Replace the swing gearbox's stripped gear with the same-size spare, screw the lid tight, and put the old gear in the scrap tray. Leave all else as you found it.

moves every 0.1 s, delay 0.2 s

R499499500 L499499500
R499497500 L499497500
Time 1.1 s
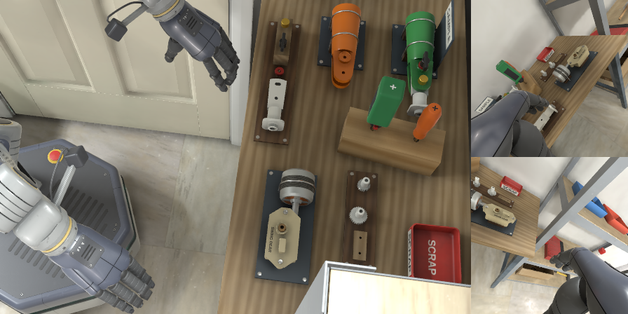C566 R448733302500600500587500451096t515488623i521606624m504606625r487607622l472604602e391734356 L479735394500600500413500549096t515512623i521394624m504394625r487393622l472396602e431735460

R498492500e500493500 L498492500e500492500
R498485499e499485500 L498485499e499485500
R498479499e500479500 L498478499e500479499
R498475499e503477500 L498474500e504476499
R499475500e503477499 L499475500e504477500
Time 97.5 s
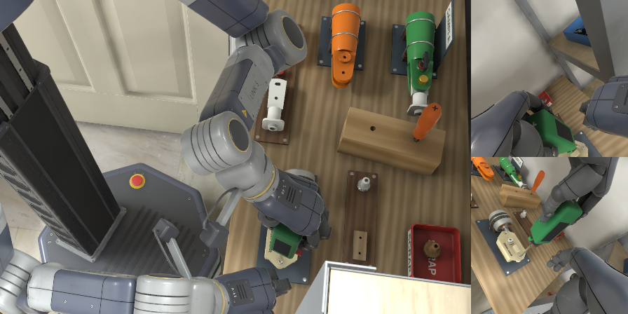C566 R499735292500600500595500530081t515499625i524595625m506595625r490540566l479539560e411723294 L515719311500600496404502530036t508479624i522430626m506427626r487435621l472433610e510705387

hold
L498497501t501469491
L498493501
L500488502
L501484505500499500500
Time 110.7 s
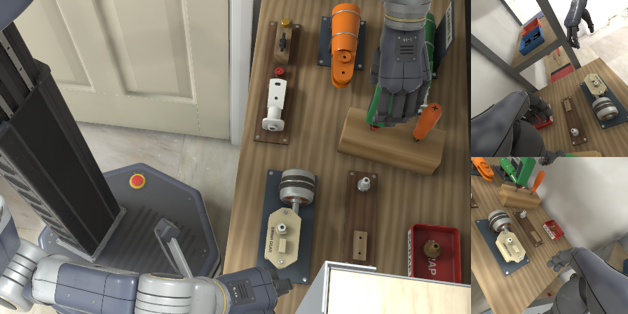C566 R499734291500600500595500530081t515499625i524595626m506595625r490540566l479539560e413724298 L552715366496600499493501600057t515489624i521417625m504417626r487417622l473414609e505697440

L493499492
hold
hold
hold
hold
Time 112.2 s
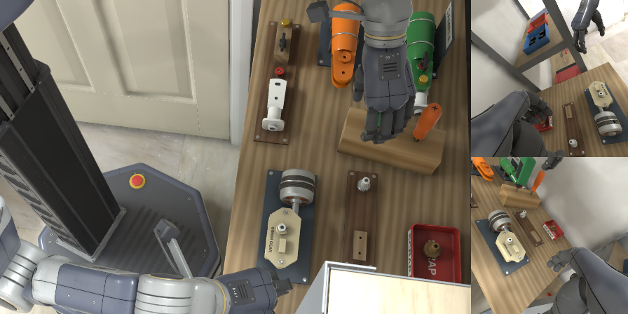C566 R499735291500600500595500530081t515499625i524595626m506595625r490540566l479539560e413724298 L547714360496600498484501599057t515489624i521417625m504417626r487417622l473414609e504700438

done
